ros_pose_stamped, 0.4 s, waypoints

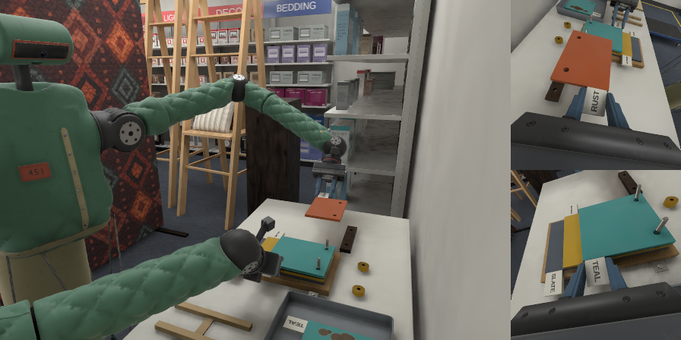R 683 273 47, -21 73 -65, 96 28 0, 35. L 627 659 108, 22 -74 -63, -96 -29 0, 35. Camera 1125 -296 530, -61 73 -30, 77 64 -1
right_pose: {position: {x: 0.6830, y: 0.2735, z: 0.0471}, orientation: {x: -0.546, y: -0.725, z: -0.251, w: 0.337}}
right_gripper: {position: 0.0351}
left_pose: {position: {x: 0.6271, y: 0.6586, z: 0.1084}, orientation: {x: 0.725, y: -0.540, z: 0.343, w: 0.256}}
left_gripper: {position: 0.0349}

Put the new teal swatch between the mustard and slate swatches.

right_pose: {position: {x: 0.6834, y: 0.2740, z: 0.0443}, orientation: {x: -0.542, y: -0.728, z: -0.249, w: 0.337}}
right_gripper: {position: 0.0511}
left_pose: {position: {x: 0.6271, y: 0.6585, z: 0.1086}, orientation: {x: 0.724, y: -0.540, z: 0.344, w: 0.256}}
left_gripper: {position: 0.0250}
